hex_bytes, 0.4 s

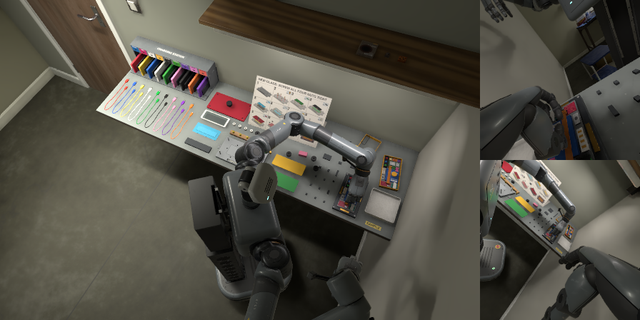R 236 1124 159, 1 97 -24, 50 21 84, 96, tips 17 -13 122, 29 106 123, 6 107 125, -18 107 121. L 397 1464 566, -4 99 -14, 30 14 94, 0, tips 17 -34 107, 25 -58 109, 6 -44 75, -13 -40 67. Base. Camera 2304, -7 88 47, 100 8 0

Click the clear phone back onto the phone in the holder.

8008008008008008000008008008008008008008008008008008008007C490A72D7D27D96E1D3480288B80580F779805800800800800800800800800800
